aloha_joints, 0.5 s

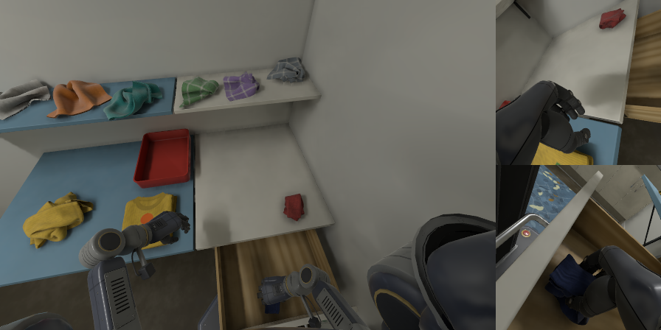R joints -14 -34 5 85 50 -55 -111, 134 -110 636, 0 0 -100, 0 100 0, 27, tips 15 25 125, 21 68 127, 4 67 127, -13 62 124, -30 65 112. L joints 10 -13 10 114 42 -84 -67, 348 172 851, 6 -7 -100, -64 76 -9, 23, tips 15 -28 124, 21 -66 125, 4 -66 125, -12 -66 121, -28 -68 109. Torso joints 636. Base. Head -10 52. Camera 110 -18 1490, 60 -10 -79, -17 -98 0
[0.169, -0.226, 0.175, 1.992, 0.725, -1.474, -1.167, 0.24, 0.015, -0.028, 0.124, 0.021, -0.066, 0.125, 0.004, -0.066, 0.125, -0.012, -0.066, 0.121, -0.028, -0.068, 0.109, -0.250, -0.588, 0.093, 1.476, 0.870, -0.969, -1.941, 0.29, 0.015, 0.025, 0.125, 0.021, 0.068, 0.127, 0.004, 0.067, 0.127, -0.013, 0.062, 0.124, -0.030, 0.065, 0.112, 0.636, 0.000, 0.000, 0.000, -0.174, 0.906]

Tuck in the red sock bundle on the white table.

[0.169, -0.226, 0.175, 1.992, 0.725, -1.474, -1.167, 0.25, 0.015, -0.028, 0.124, 0.021, -0.066, 0.125, 0.004, -0.066, 0.125, -0.012, -0.066, 0.121, -0.027, -0.068, 0.109, -0.250, -0.593, 0.092, 1.487, 0.866, -0.973, -1.934, 0.82, 0.015, 0.000, 0.124, 0.021, 0.093, 0.125, 0.004, 0.094, 0.125, -0.012, 0.095, 0.122, -0.028, 0.095, 0.107, 0.636, 0.000, 0.000, 0.000, -0.174, 0.906]
